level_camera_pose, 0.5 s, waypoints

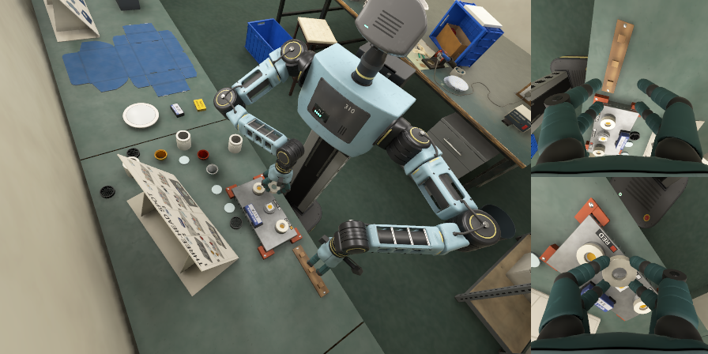R 201 842 482, 0 100 0, 99 0 -15, 24, tips 20 -19 129, 19 21 130, -19 21 130, -19 -21 130. L 334 792 203, 0 100 0, -70 0 -72, 46, tips 19 31 131, 19 -31 131, -19 -32 131, -19 31 131. Base. Camera 944, 17 84 52, 98 -19 0
R550710370500600500599500485024t500500500i500500500m500500500r500500500 L584698301500600500430500428046t500500500i500500500m500500500r500500500 B500500500

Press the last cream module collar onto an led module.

R549714360500600500599500485008t497524489i503459473m503460474r503541473 L583698301500600500430500428046t501500500
